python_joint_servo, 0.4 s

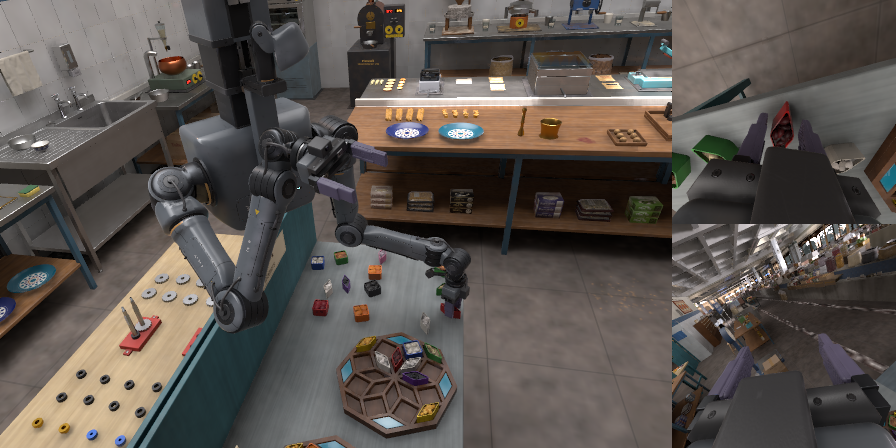R joints 56 1 -34 130 -2 -95 45, 502 -1 776, 95 30 -8, 27 -93 -26, 94. L joints -2 1 38 86 -21 -84 -2, 343 465 31, 0 0 -100, 27 -96 0, 45. Torso joints 602. Base. Camera 1066 -426 1143, -71 44 -55, 57 81 -8
right.servo_j([0.969, 0.018, -0.593, 2.268, -0.027, -1.662, 0.784])
right.gripper.move(0.094)
left.servo_j([-0.043, 0.012, 0.662, 1.504, -0.364, -1.472, -0.028])
left.gripper.move(0.045)
torso.move(0.602)
base.move(0.000, 0.000, 0.000)

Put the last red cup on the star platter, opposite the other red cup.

left.servo_j([-0.043, 0.012, 0.661, 1.504, -0.362, -1.472, -0.027])
left.gripper.move(0.026)
